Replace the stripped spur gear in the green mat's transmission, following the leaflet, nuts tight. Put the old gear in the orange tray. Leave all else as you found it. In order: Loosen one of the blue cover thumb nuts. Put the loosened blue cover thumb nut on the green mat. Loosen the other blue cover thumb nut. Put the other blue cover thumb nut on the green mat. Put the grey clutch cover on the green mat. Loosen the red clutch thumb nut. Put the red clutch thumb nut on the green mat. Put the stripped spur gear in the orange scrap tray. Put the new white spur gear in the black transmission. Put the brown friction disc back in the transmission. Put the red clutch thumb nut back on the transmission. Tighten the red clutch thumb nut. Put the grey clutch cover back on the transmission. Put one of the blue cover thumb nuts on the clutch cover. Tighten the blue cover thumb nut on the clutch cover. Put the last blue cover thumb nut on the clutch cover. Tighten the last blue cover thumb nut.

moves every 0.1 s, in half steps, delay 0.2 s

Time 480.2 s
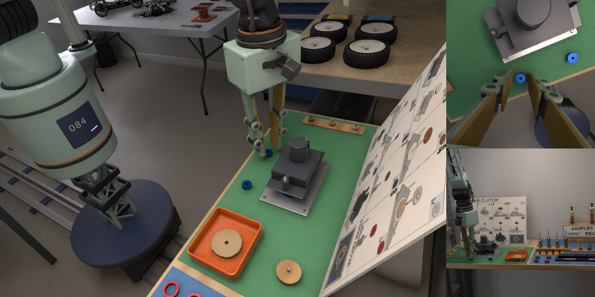C540 R509609378500600500412500452033e451425404

hold
hold
R500500500500500500467
hold
hold
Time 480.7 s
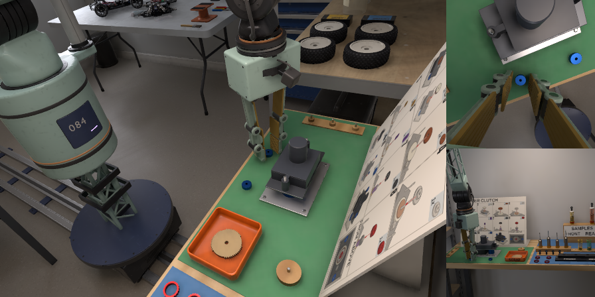C540 R509612378500600500412500452033e452427403

hold
hold
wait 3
R500486500
R500470500
R500452500
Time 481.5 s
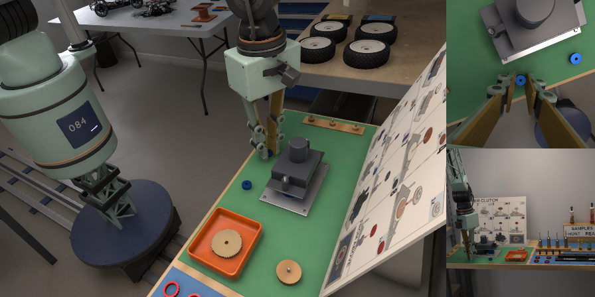C540 R509612378500600500412500452019e452427403

R502444499500498500500
R512438492501486502500
R527434484501476502500
R550438470502478501500
R568438461502486499500
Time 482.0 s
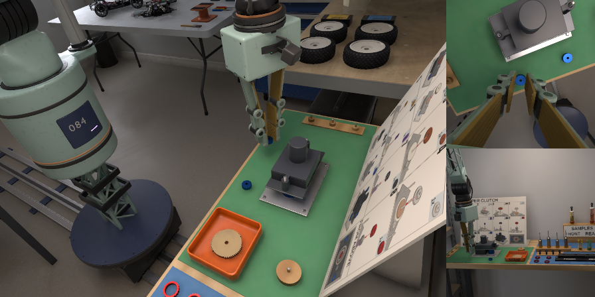C540 R510600377501600499414500449019e446420406

R573444457
R566454461
R547486473498500499500
R527518484
R512536492
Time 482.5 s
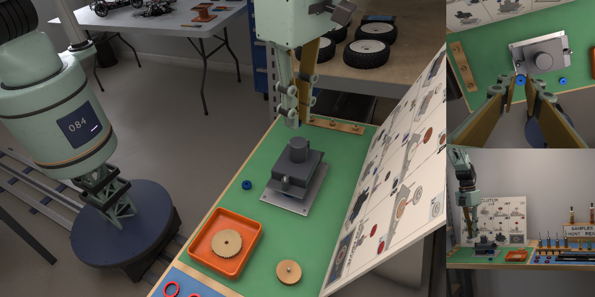C540 R525585369499600501420500439019e446420404

R503530497
R500520500
R500514500
hold
hold
